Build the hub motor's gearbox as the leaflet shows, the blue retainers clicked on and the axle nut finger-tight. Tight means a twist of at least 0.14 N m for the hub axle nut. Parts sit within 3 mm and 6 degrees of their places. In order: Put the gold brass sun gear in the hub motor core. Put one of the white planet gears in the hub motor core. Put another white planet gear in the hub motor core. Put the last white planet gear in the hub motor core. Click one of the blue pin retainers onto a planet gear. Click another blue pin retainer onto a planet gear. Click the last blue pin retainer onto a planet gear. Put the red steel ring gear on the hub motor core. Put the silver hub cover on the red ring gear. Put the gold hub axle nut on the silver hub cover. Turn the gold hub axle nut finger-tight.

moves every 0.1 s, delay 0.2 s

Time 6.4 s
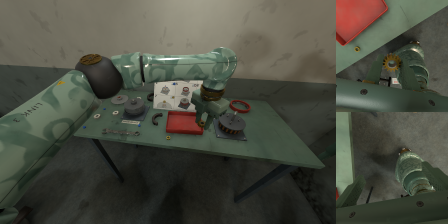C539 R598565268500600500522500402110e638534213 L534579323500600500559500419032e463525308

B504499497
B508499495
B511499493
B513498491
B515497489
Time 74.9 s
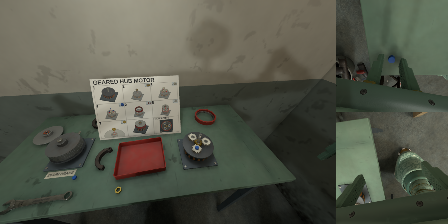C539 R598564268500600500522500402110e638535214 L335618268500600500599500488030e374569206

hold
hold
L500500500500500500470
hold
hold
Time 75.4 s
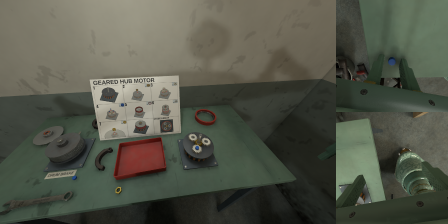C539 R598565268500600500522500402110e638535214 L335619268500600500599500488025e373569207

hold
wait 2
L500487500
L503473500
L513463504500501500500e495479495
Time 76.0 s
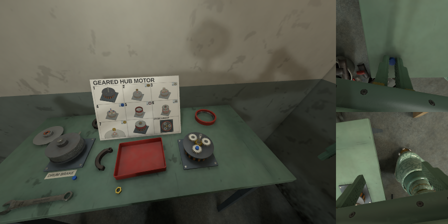C539 R598564268500600500522500402110e638535214 L335617268500600500599500488013e373568206

L524460509e495477495
L537470514e495478497
L547483518500501499500e496483499
L552492519e496489503
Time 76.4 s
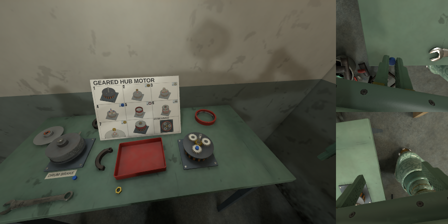C539 R598565268500600500522500402110e638535214 L345602271499600500599501487013e371558204

L553496519500501499500e495489507
L553497520e493490512
L554496520500501499500e491488519
L554496520e490488523
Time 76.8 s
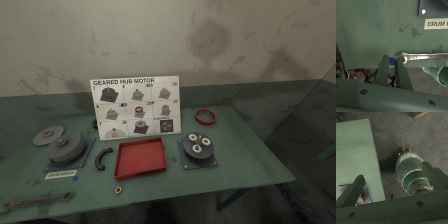C539 R598565268500600500522500402110e638535214 L366600279499600500599501485013e369554207

L553496520e490489530
L553497520500501499500e490491535
L554497520e491490541
L554496519e493490547
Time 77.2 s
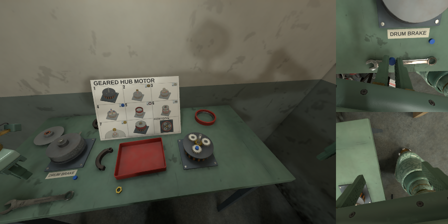C539 R598565268500600500522499402110e638535214 L389598288499600500599500484013e364549220

L554496518500501499500
L554496518
L554497518501501499500
L554496517
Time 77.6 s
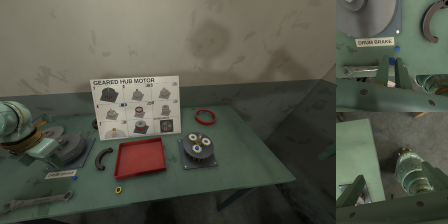C539 R598565268500600500522500402110e638535214 L412597295500600499599500483013e363544242

L555496517
L555496516500501499500
L554496516e529487559
L555496516501501499500
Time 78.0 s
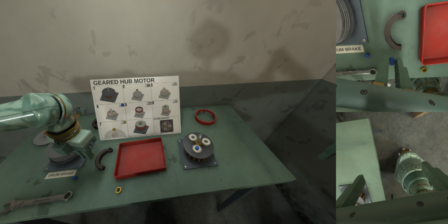C539 R598565268500600500522500402110e638535214 L434596302500600499598500482013e370539269

L555496515
L555496514
L555496514500501499500
L555496514
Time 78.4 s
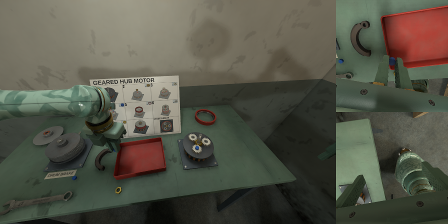C539 R598565268500600500522500402110e638535214 L457594308500600499598500481013e387534291

L556496514
L556496514501501499500
L555496514
L555496514
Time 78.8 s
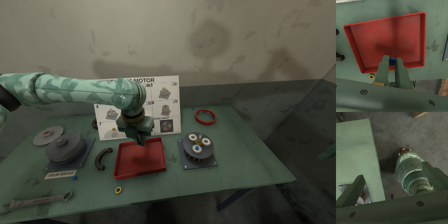C539 R598565268500600500522500402110e638535214 L481593314500600499598499479013e409531306

L556496515
L556496515501501500500
L555496514
L555496514502501499500
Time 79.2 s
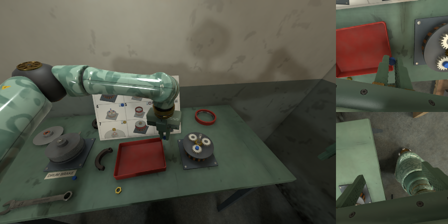C539 R598565268500600500522500402110e638535214 L504591319500600498598500478013e432529312

L553497514
L543501511501501499500
L531504508
L516504505
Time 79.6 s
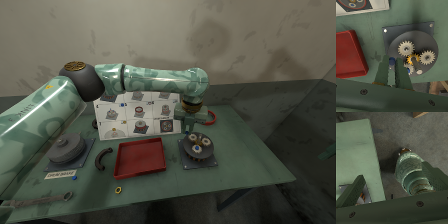C539 R598565268500600500522500402110e638535214 L525591324500600498597499477013e454530311

L505503503
L500501501
hold
hold
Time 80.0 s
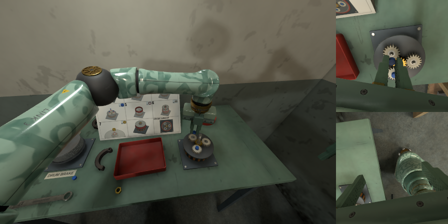C539 R598565268500600500522500402110e638535214 L530593325501600499597499477013e458532311

L499508500
L499515500e499513501
L499515500
L500510500
L500508499
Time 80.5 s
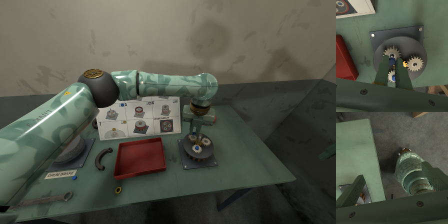C539 R598565268500600500522500402110e638535214 L529597326501600499597499477013e458536311

L500507500
L500505500
hold
hold
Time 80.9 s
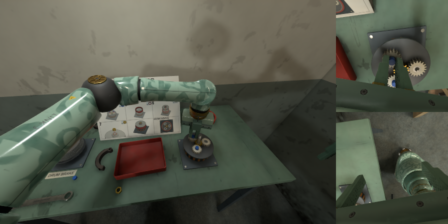C539 R598565268500600500522500402110e638535214 L529600326501600499597499477013e458538311

L500506500
L500510500
hold
L500510500
hold
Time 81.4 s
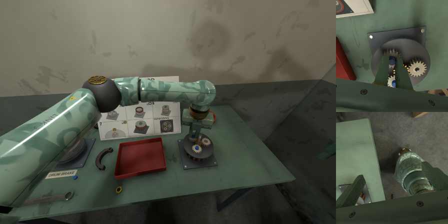C539 R598565268500600500522500402110e638535214 L530600326501600500597499477013e459538312

hold
L500506500
L500503500
L500500500
L500498500
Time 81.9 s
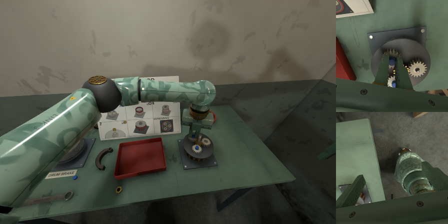C539 R598565268500600500522500402110e638535214 L530600326501600499597499477013e458538311

L500497500
hold
hold
hold
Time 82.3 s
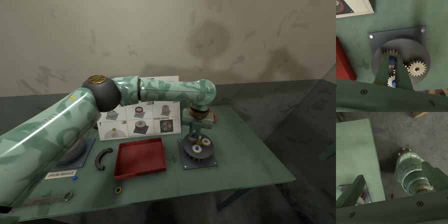C539 R598565268500600500522500402110e638535214 L529599326501600499597499477013e458537311

L500501500
L500503500
hold
hold
hold
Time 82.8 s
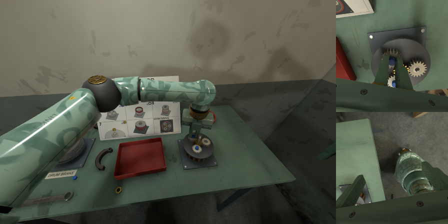C539 R598565268500600500522500402110e638535214 L529600326501600499597499477013e458538311

L500501500501500500510
L500501500501500500509
hold
hold
hold
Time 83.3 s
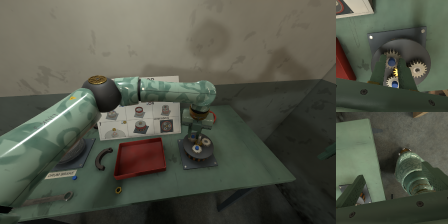C539 R598565268500600500522500402110e638535214 L529600326501600500597499477022e458538311

hold
L500494499
L500489499500500501500
L499490499
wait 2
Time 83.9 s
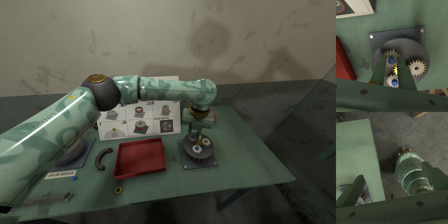C539 R598565268500600500522500402110e638535214 L529598326500600500597500477022e459536311

L500500500
L500500500500500500478
hold
hold
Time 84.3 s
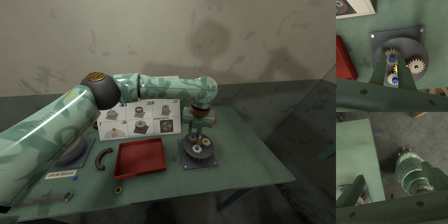C539 R598565268500600500522500402110e638535214 L529597326500600500597500477020e458536311

hold
L500500499
L500503499
L500506500
L500504500
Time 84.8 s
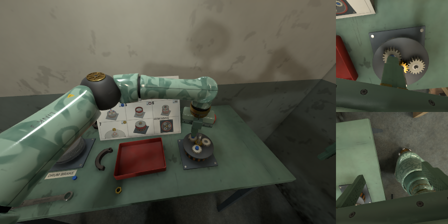C539 R598565268500600500522500402110e638535214 L529597326500600500597500477000e459536311

hold
hold
L500506500
L500509500
L500513500
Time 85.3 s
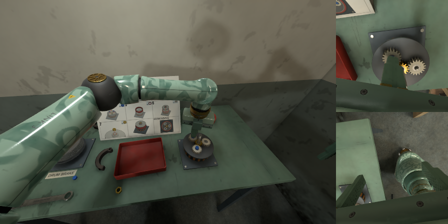C539 R598565268500600500522500402110e638535214 L530598326500600500597500477000e459537311

L500515500
L500515500
hold
hold
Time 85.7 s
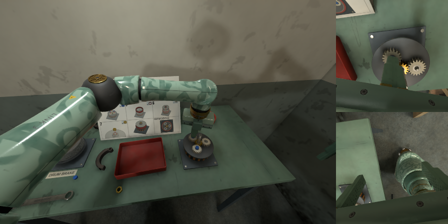C539 R598565268500600500522500402110e638535214 L530599326500600501597500477000e459537312

R489506511500494500460 L500504500
R476512520500489500460 L497492501
R465516523500486500460 L485480503500502500500
R457517519500486501460e492487542 L470472506500503500500
R453518515500486501500e489488546 L457477508500504500500
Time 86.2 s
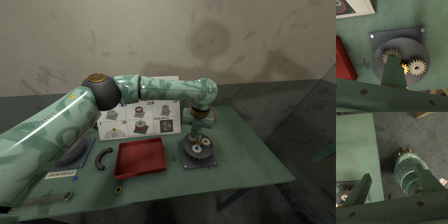C539 R592568273501600499532499405059e637532223 L528596326500600500597500477000e456534311

R452519514501486501500e486492548 L451485510499505500500
R451519512501486501500 L448489511499505500500
R450519510501486501500 L448490511500504500500
R450519507500486501500 L447490511500504500500
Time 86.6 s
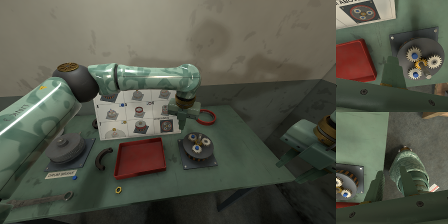C539 R573576280501600499551499414031e631528244 L510588330500600500596500470000e437530312

R450519506500486501500 L447490511499504501500
R450519506500486501500 L448489511499504501500
R449519505501486501500 L448489511500505501500
R449518504501486501500 L448490510500505500500
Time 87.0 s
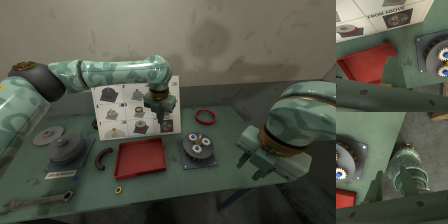C539 R552584283501600499567499426031e618530266 L488584335500600500594500465000e418529309

R449518504500485501500 L448490510500504500500
R450519505500485501500 L448490511499504501500
R450519505501486501500 L449490511499504501500e470505483
R450518505501486501500 L449490511500504500500
